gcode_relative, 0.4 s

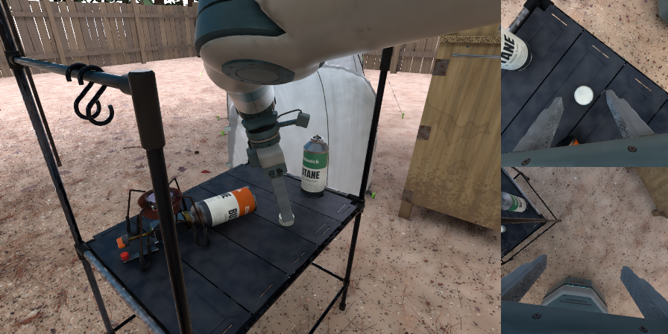R 718 14 447, 0 0 -100, 0 -100 0, 128. L 691 448 48, 1 -25 -97, -100 -3 0, 75. Camera 125 553 429, 90 -5 -44, -6 -100 -2

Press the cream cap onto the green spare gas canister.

T2 G91 G1 X0.4 Y-4.5 Z-18.7
